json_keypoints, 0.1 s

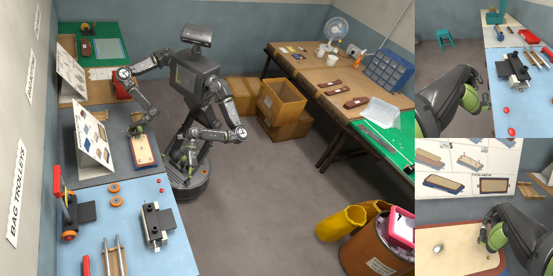R 458 -80 40, 39 26 -88, 55 -83 0, 3, tips 18 33 106, 19 58 108, 6 45 63, -10 43 56, -22 42 51. L 519 391 173, 56 -16 -82, -27 -96 1, 13, tips 18 -27 106, 17 -67 107, 6 -43 74, -10 -40 66, -21 -39 60. Base. Camera 1219 944 1332, -61 -38 -70, -64 76 15
{"right": {"points": [411.7, -110.8, 145.7, 452.1, -70.3, 39.6, 464.8, -89.6, 39.6], "thumb": [17.9, 33.4, 106.2], "index": [19.5, 58.1, 108.1], "middle": [6.4, 44.8, 62.6], "ring": [-10.5, 43.0, 55.6], "little": [-22.1, 41.9, 50.6]}, "left": {"points": [452.6, 410.8, 271.2, 514.8, 375.3, 173.4, 523.7, 407.5, 173.1], "thumb": [17.6, -26.9, 106.0], "index": [17.4, -67.4, 107.4], "middle": [6.4, -43.4, 74.4], "ring": [-9.9, -40.4, 66.1], "little": [-21.4, -38.7, 59.7]}, "base": [0.0, 0.0, 0.000]}

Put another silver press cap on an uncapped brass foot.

{"right": {"points": [410.7, -110.3, 143.2, 451.9, -71.0, 37.1, 462.9, -87.7, 37.0], "thumb": [18.3, 39.0, 103.2], "index": [20.4, 49.8, 103.6], "middle": [6.5, 44.3, 62.8], "ring": [-10.2, 42.5, 55.9], "little": [-21.6, 41.5, 51.1]}, "left": {"points": [452.7, 410.7, 271.1, 514.9, 375.3, 173.4, 523.8, 407.7, 173.1], "thumb": [17.5, -26.9, 106.0], "index": [17.5, -67.2, 107.3], "middle": [6.4, -43.4, 74.6], "ring": [-9.9, -40.5, 66.2], "little": [-21.2, -38.6, 59.7]}, "base": [0.1, 0.0, 0.000]}
